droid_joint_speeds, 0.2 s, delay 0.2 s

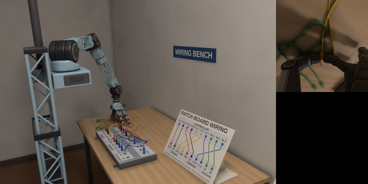R joints -60 82 -18 85 35 30 95, 491 434 5, -8 -17 -98, 32 -94 14, 5, tips 0 -16 157, 30 116 164, 0 13 158, -30 115 165. Torso joints 824. Base. Camera -149 -1488 765, 39 89 -24, 91 -41 -5

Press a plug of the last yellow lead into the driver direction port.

[-0.01, -0.10, -0.01, 0.09, -0.01, 0.01, -0.01, 1.00, 0.000, 0.007, 0.001, 0.000, -0.024, 0.015, 0.000, -0.005, 0.000, 0.000, -0.025, 0.017, 0.000, 0.000, 0.000, 0.00]
